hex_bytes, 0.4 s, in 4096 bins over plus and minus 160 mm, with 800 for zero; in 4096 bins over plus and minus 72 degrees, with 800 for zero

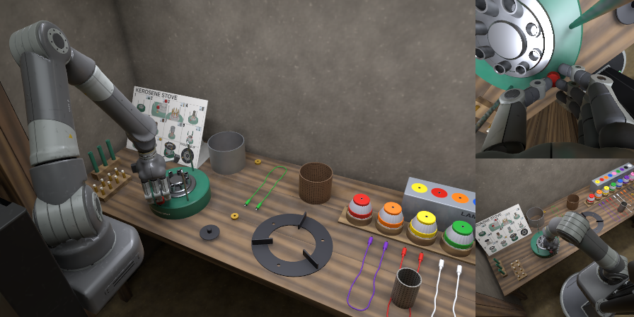R -358 866 1011, 0 100 -1, 24 -1 -97, 5, tips 0 -17 176, 30 15 178, 0 12 176, -30 14 178. Base. Camera 1764, -5 58 81, 100 8 0

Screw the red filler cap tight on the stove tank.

7FB7FD716800800800A0180073980380088E8048008F07DE8008897FE800800800
